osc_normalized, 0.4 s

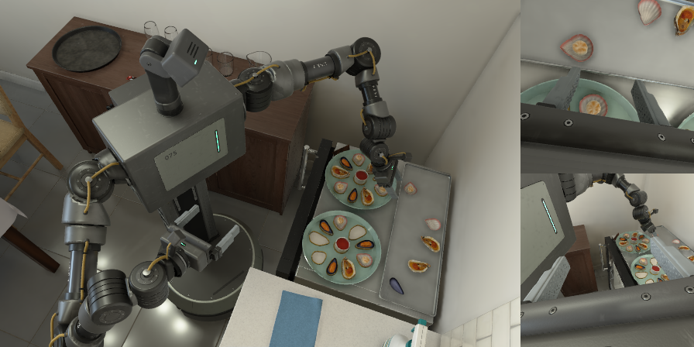R 350 -79 420, -28 93 -24, 93 33 17, 110. L 476 587 46, 52 29 -80, 49 -87 0, 70. Base. Camera 731 -246 1256, -42 34 -84, 62 78 0

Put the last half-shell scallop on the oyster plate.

[0.000, 0.000, 0.000, 0.000, 0.000, 0.000, -1.00, 0.085, 0.371, -0.129, -0.002, -0.007, 0.246, -0.28, 0.000, 0.000, 0.000]
